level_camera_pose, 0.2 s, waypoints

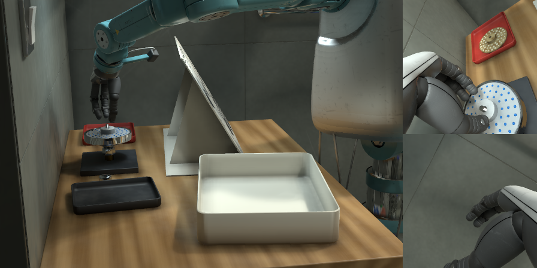R 369 415 1940, -36 84 41, -21 -50 84, 70, tips 15 4 125, 21 89 125, 4 90 125. L -223 341 1447, 0 100 0, 51 0 -86, 34, tips 15 -23 124, 21 -72 125, 4 -73 125. Base. Camera 465, -1 26 97, 100 2 0
R592604735464584541479450584070t500500500i500500500m500500500 L444585612500600500551500414034t500500500i500500500m500500500 B500500500

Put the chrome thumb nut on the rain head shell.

Rt500500499 L445577606498600502561502421041t500503500i500497500m500498500
